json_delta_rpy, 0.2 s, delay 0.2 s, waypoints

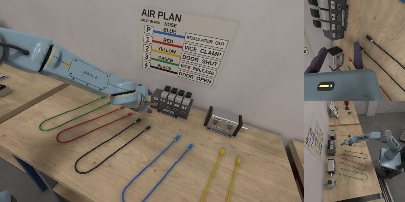R 702 118 146, 68 3 -74, -53 -67 -51, 72. Base. Camera 359 -239 571, 56 57 -60, 75 -65 8

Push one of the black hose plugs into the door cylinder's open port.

{"arm": {"position": {"x": -21.2, "y": 33.3, "z": -29.8}, "rotation": {"roll": -14.8, "pitch": 9.4, "yaw": 22.5}}, "base": {"forward": 0.0, "left": 0.1, "turn_left": 0.0}}
